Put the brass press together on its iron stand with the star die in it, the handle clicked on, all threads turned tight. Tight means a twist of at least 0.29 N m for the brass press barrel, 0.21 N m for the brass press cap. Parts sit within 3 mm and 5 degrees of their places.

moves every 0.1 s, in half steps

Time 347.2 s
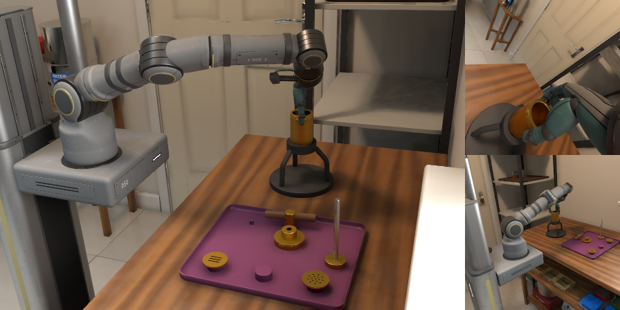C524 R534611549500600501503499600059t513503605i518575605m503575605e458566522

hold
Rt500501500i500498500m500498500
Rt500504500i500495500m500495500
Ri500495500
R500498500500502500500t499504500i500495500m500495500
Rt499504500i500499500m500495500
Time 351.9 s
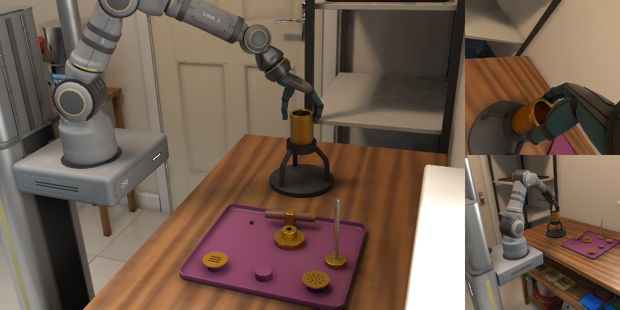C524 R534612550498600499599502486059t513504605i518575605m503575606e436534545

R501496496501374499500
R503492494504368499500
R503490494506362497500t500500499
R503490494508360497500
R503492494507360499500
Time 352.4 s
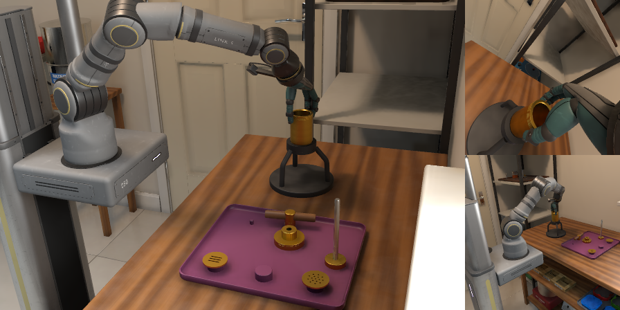C524 R534611550500600498563502578059t513504604i518575605m503575606e442545522

R501496493506360500500
R499500493504378501500
R497504494503418503500
R496504496501460501500
hold
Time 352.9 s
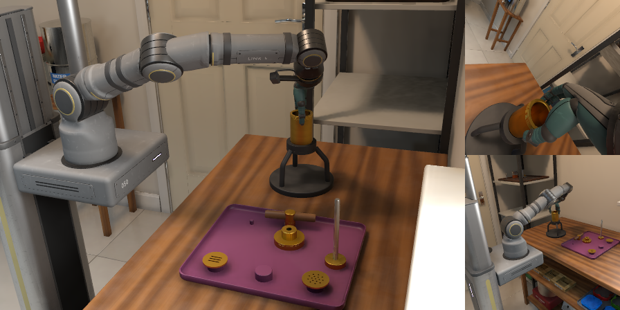C524 R534611549500600500504500600059t513504604i518575605m503575606e458565522

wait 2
Rt500503500i500499500m500498499
Rt500506500i500495500m500495499
R500498500500502500500m500495500
Rt500506500i500495500m500495500
R500498500500502500500t499500500i500495500m500495500
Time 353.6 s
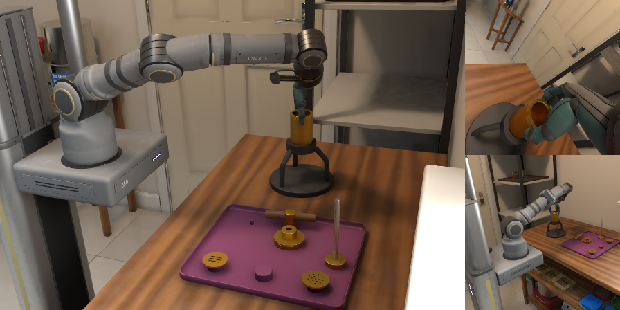C524 R534611549500600500503500600051t513507604i518571605m503571605e458565522

R499498499500504500500t500505500i500498500m500499500
R499500499500516500500t500514499i500493499m500497499
R499500499500532500500t501524497i499488499m500494499
R500498500500566500500t502525496i499486498m500493498e445442465
R500498500500596500500t502525496i499485498m500491499
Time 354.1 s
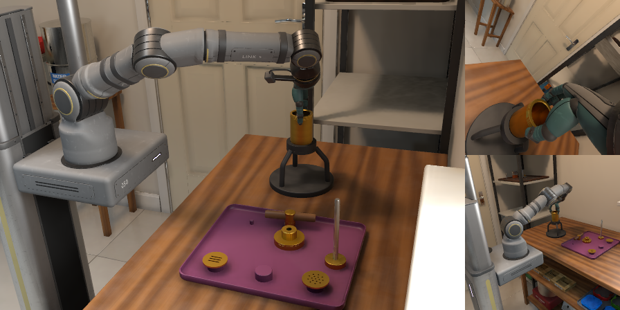C524 R534611549500600499520501598048t513509604i518569605m503570605e454561519

R500498500500618500500
R500500500501628499500
R500500500501630499500
R499502499499632499500
R500502497499630499500
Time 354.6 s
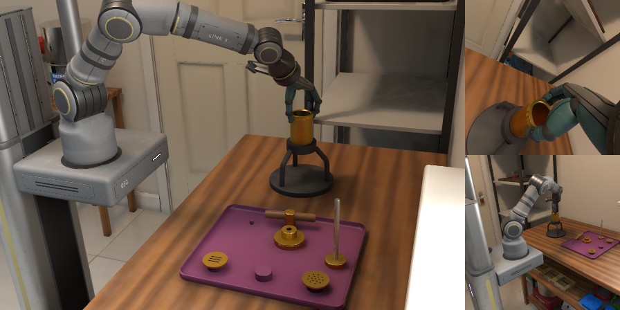C524 R534611550499600499588502548048t512509604i518569605m503570605e439541526

R500500497500628497500
R500498497501628499500
R500498497500628497500
R500496497499616496500
R500496497497600497500
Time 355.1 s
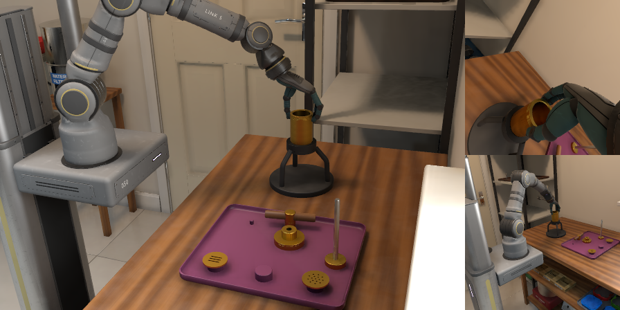C524 R534611550499600501593502463047t510511604i519570605m503571605e437535550

R500496494497568497500t507522496i498484498m501489498
hold
R500498497497516500500
hold
hold
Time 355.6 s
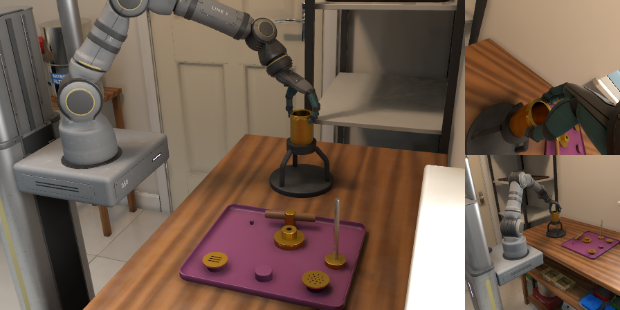C524 R535611549500600500578500437048t512510604i519570605m503570606e439537555

hold
R499498499500532500500
R499498499500558500500
R499498499500556500500t506524496
hold
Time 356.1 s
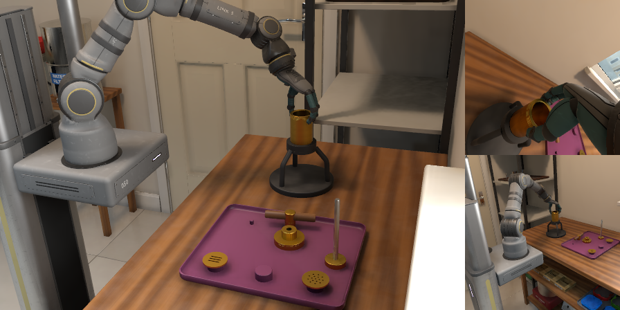C524 R535611550500600500563501422047t510510604i520569605m504571606e442539558

hold
Rt510524496m499490498
hold
Rt512524496i496484498
R497498497500518500500
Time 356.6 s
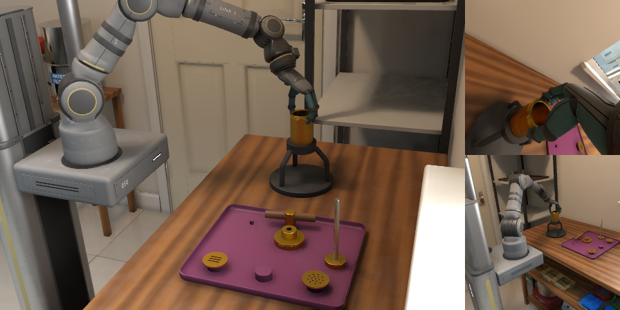C524 R535611550500600500559500419047t509510604i520569605m503571605e443540559

R499498496500544500500
R497498497499554501500
R497498497499542501500t513524495
hold
hold
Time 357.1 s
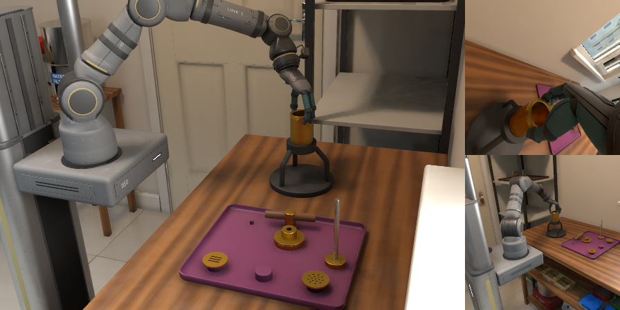C524 R535611549499600500539500408048t510510604i519570606m503570605e447544561

hold
Rt515525495
Rt512519498i498487499m500493499
Rt504506500i499496500m500498500
Rt494499500i500501500m500501500
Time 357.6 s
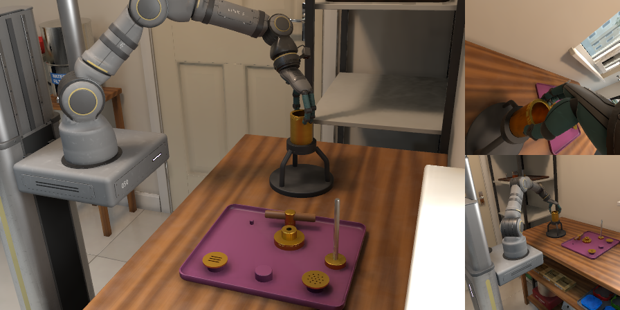C524 R535611549499600500537500407047t516510605i519570606m503570605e447544561

R497498497500502500500t494498500i500501500m500501500
R497498497500498500500t495498500i500502500m500502500
R497498497500484500500t497498499i500502500m500502500
R499500499500468500500t499494499i500505500m500504500
R499500499500446500500t501496500i499504500m500502500
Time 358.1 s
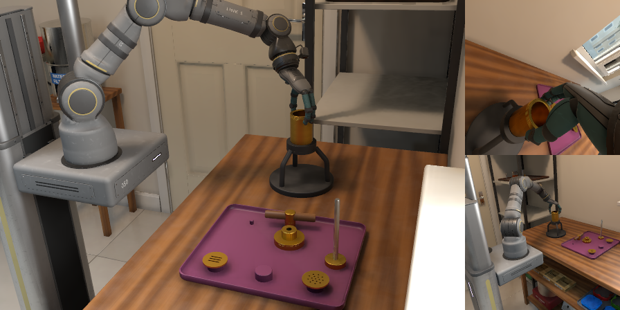C524 R535611549499600500543500410055t510506604i519573606m503574606e446543561

R499498499500424500500t502498500i499502500
R499498499501410499500i499499500
R499498499501406499500t502501500
R499498499501414499500
R499494499500428500500
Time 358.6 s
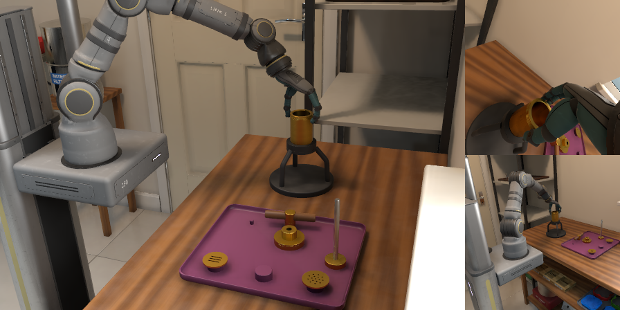C524 R535611549499600500586500448059t512504604i518575606m503575606e438536553

R499472499499452499500
R499450493499474499500
R501444473494484497500
R503452449490484496500
R505470415484480496500
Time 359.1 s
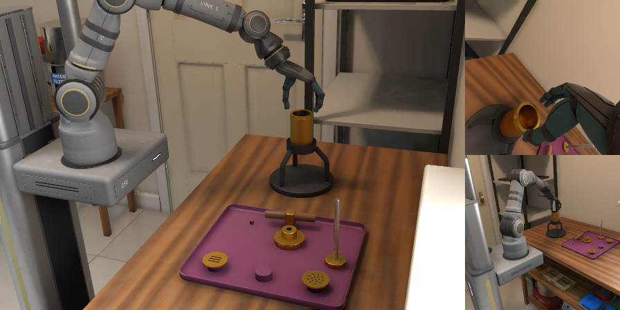C524 R535604546501600497596498470059t513504604i518575606m503575606e434533548

R507482388479476496500
R508492373476472496500
R508500364473470496500
R508506364473470496500
R506508363473470496500
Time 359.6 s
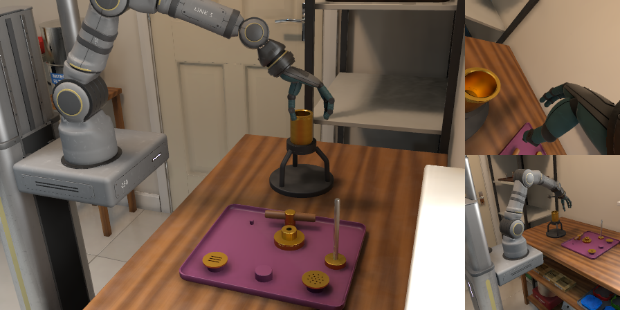C524 R537602522506598482599492490059t513504604i518575606m503575606e433533540

R506512363472470497500
R508512364472470497500
R508516364470470499500
R508518364470472502500
R508520364470472502500
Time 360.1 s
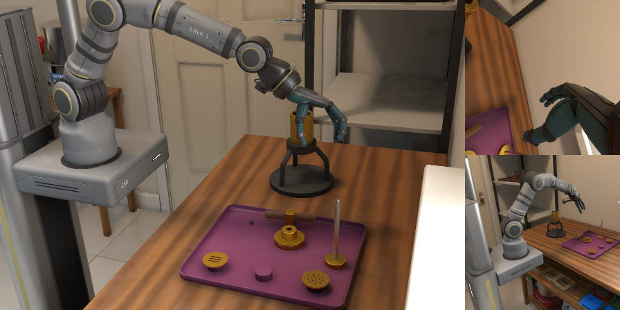C524 R539604494513593465599491513059t513504604i518575606m503575606e436538526

R508522364470472502500
R508524367470474502500
R507524374472476503500
R505524398476480504500
R502524424480484503500
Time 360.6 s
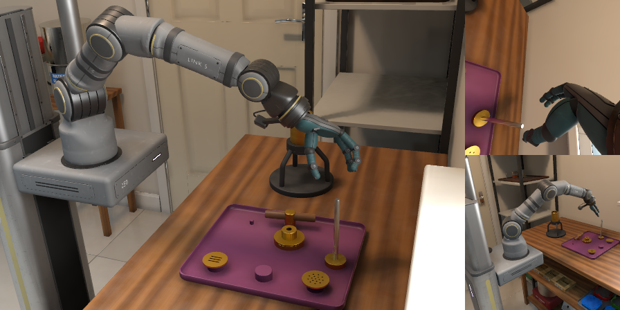C524 R541609467519585450595498531059t513504604i518575606m503575606e438550510

R503516455487490501500
hold
hold
R499500499
hold
hold
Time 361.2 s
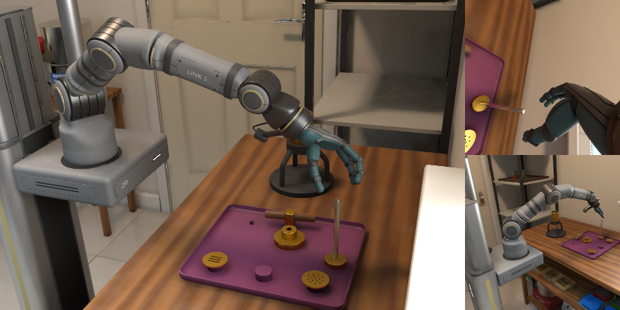C524 R541611461520582446593500536059t513504604i518575606m503575606e439554507

R500514500t500506500i500496500m500494500
R500530500t500512500i500491500m500489500
R500544500t500512500i500490500m500488500
R500548500t500511500i500489500m500488500
R500544500t500509500i500489500m500494500
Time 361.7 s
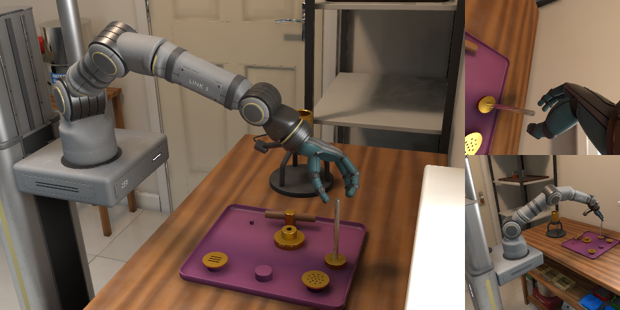C524 R541618461520582446594500535033t513517604i518563606m503561606e439556506

R500536500t500503500i500493500m500494500
R500524500t500503500i500496500
Rt500500499i500497499m500498499
Rt501508498i500493498m500497499
Rt500501500i500499500m500499500
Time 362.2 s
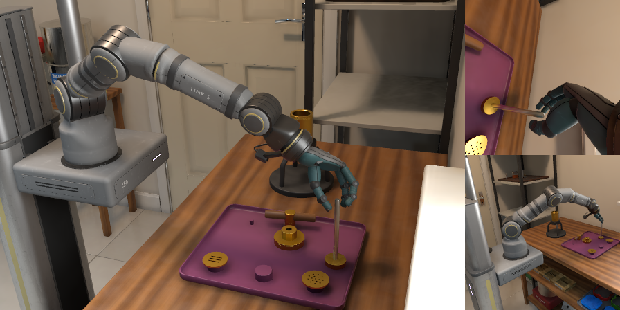C524 R541622461520582446594500535022t513521604i518555605m503557605e440557505

Rt501508499i500495499m500497499
Rt501513496i499492497m500495498
Rt500502500i500496500m500495500
Rt499499501
Rt499493503i500506502m500498502
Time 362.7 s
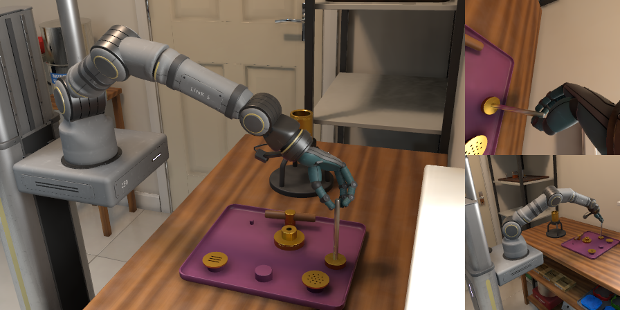C524 R541622461520582446594500535011t513527603i518550605m503551605e440557505

Rm500496501
Rm500495500
Rt500498500m500494500
Rm500494500
Rt500505499i500498499m500499499
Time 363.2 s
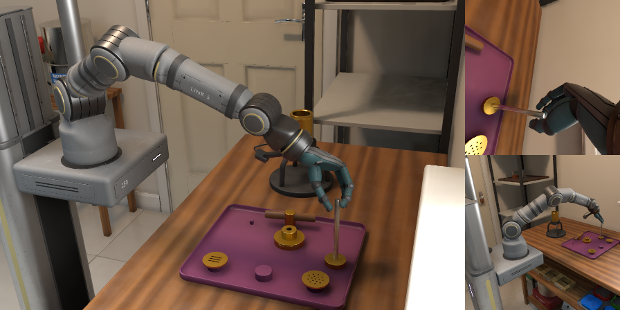C524 R541622461520582446594500535015t513523605i517555606m503545606e440557505

Rt501509498i500495499m500500499
Rt500506500i500495500m500498500
Rt500504500
Rt500500501i500496500
Rt500498500i500495500
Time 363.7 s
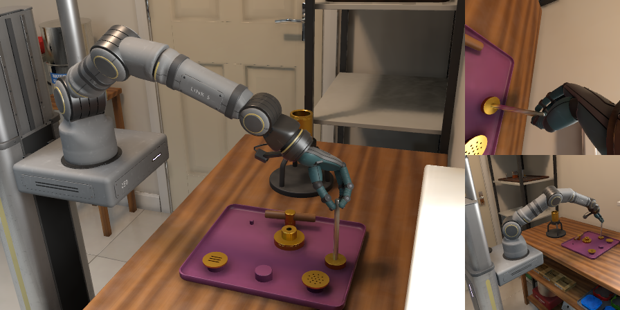C524 R541622461520582446594500535005t513529605i517550605m503543606e440557505

Ri500495500
Rt500505499i500499500m500498499
Rt501510497i500498498m501496498
Rt501511497
Ri500496498
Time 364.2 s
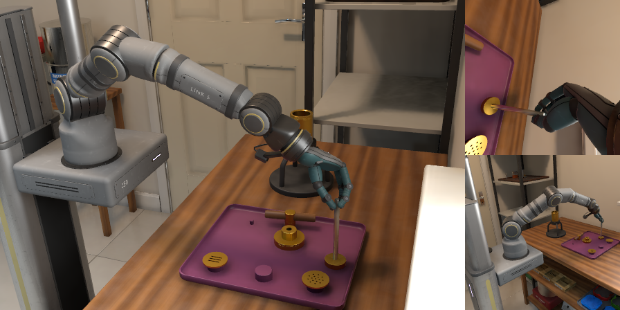C524 R541622461520582446594500535002t513531604i518549605m504541605e440557505

Rt500506499m500498499
Rt500505499
hold
hold
R500498500
R500494500
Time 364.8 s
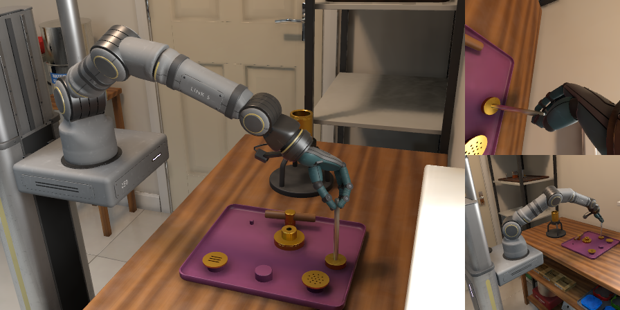C524 R541622461520582446594500535002t513530604i518549605m504541605e440557505

R499482501
R499468504
R499446513
R497426523t501507498i499494498
R496406541501500499500t501508498m500498499
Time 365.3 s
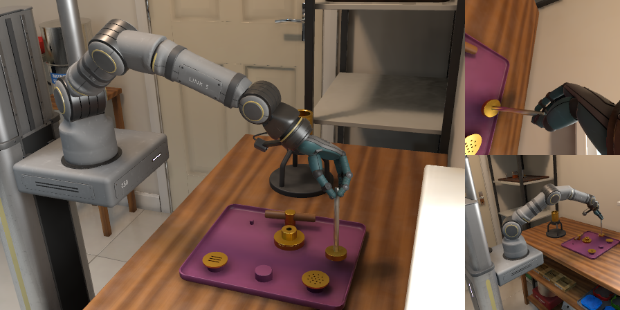C524 R541615463520582446593500536002t513531604i518549605m504541605e439554507

R496396558t501508497
R495392579503500500500i500493498
R493394595503500500500
R492402608
R491408617501500499500
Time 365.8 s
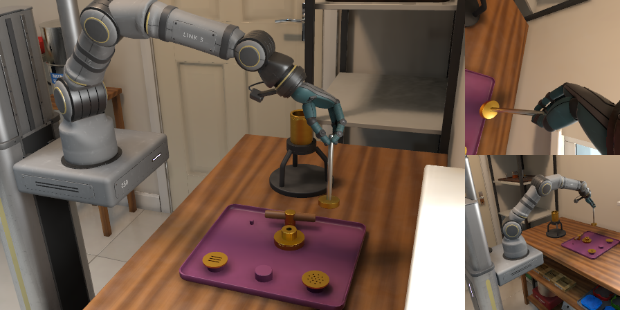C524 R540594479521582447593499536001t514531604i518549605m504540605e434541518

R491418623503500497500
R489424627
R488432632504500499500
R488436634
R488442637
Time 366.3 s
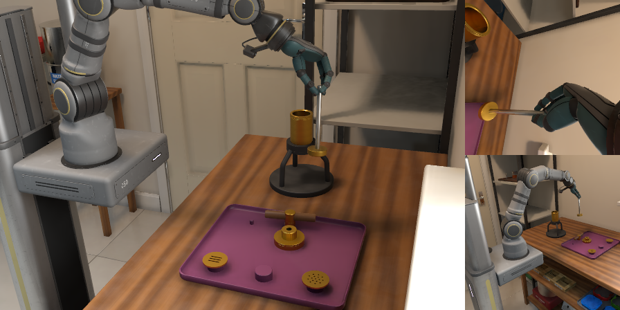C524 R538579505522583449593497536001t514531604i519549605m504540605e427532533

R489448639503500500500
R489454639
R489462639504500499500
R491472632
R491482620
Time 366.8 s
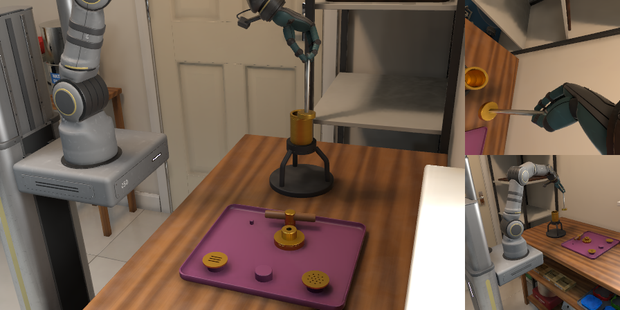C524 R536570534523584450593496535001t514531604i519549605m504540605e423529542

R491494598
R493502575501500499500
R496506550
R497508528
hold
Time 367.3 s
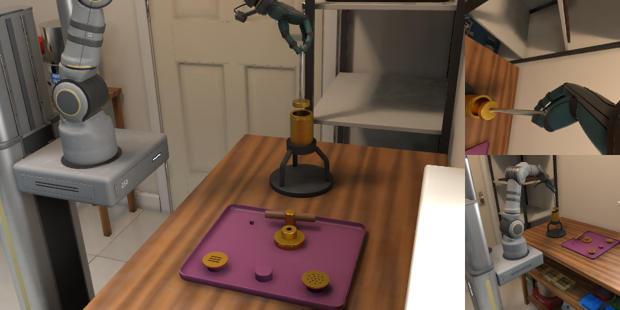C524 R534570548523584451593495535001t514531604i519549605m504540605e423529546

hold
hold
hold
R501502499t500507498i499492497m500499500
R501504499
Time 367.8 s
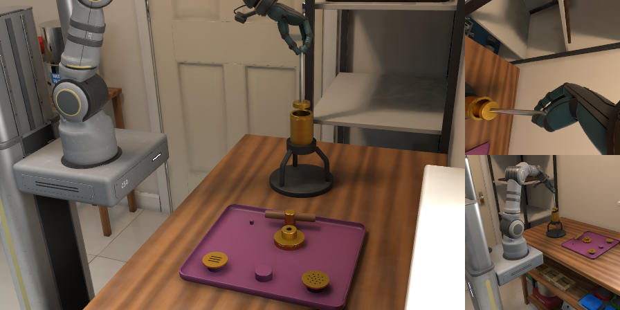C524 R534571550523584451593495535001t514531604i519549605m504540605e423529546

R503510500
R501512501
R501512501
R500510500
R501506499
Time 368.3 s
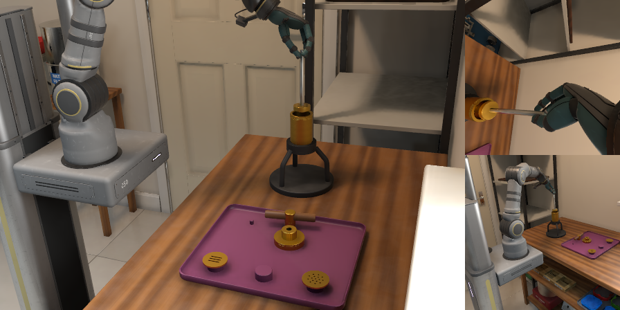C524 R535574550523584451593495535001t513531604i518548605m503540605e423529546

hold
hold
hold
R499502499
R500506500
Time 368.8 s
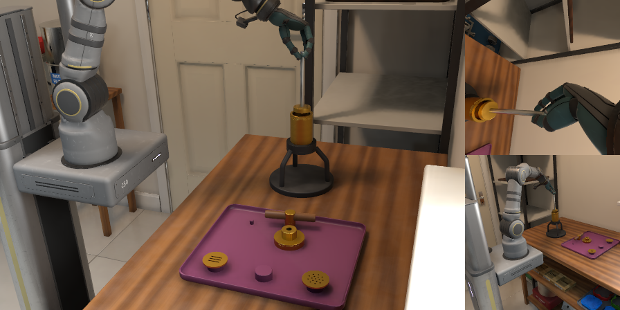C524 R535574550523584451593495535001t513531604i518548605m503540605e424529546

R500510500
R500512500
R499512499
R500510497
hold
